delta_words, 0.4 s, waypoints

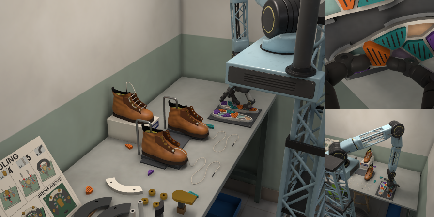R 389 914 1817, 8 99 9, -62 -2 78, 24, tips 0 -27 158, 30 113 166, 0 20 159, -30 113 166. Camera 945, -1 45 89, 100 3 0

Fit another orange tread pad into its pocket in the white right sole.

R down 2 near 1 tipaway 0 open 3t500498500i500500500m500502500r500500500
